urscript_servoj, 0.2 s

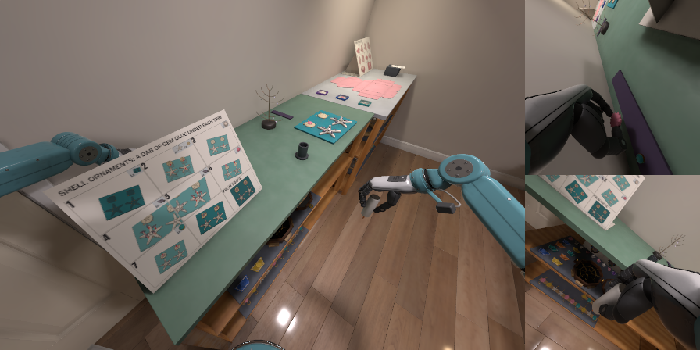R joints 57 43 -34 80 83 -77 -41, 572 -263 40, -6 7 -100, 51 86 3, 21, tips 15 27 124, 21 63 125, 4 63 125. L joints 77 77 -77 84 73 -39 -9, 570 537 51, 10 30 -95, -95 30 0, 13, tips 18 -27 107, 18 -65 108, 6 -44 65. Torso joints 217. Base. Head 10 44. Camera 187 15 494, 71 13 -70, 18 -98 0
servoj([0.9878, 0.7433, -0.5895, 1.3975, 1.4546, -1.3396, -0.7154]) # right
rq_move(200) # right
set_thumb([0.015, 0.027, 0.124]) # right
set_index([0.021, 0.063, 0.125]) # right
set_middle([0.004, 0.063, 0.125]) # right
servoj([1.3456, 1.3493, -1.3441, 1.4743, 1.2762, -0.6752, -0.1649]) # left
rq_move(221) # left
set_thumb([0.018, -0.027, 0.107]) # left
set_index([0.018, -0.065, 0.108]) # left
set_middle([0.006, -0.044, 0.065]) # left
set_torso([0.217])
set_base([0.000, 0.000, 0.0000])
set_head([0.1762, 0.7690])

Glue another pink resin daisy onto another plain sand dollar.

rq_move(239) # right
set_thumb([0.016, 0.035, 0.123]) # right
set_index([0.021, 0.057, 0.124]) # right
set_middle([0.005, 0.061, 0.124]) # right
servoj([1.4370, 1.2793, -1.2883, 1.4544, 1.2571, -0.8298, -0.1532]) # left
rq_move(255) # left
set_thumb([0.018, -0.029, 0.106]) # left
set_index([0.019, -0.061, 0.107]) # left
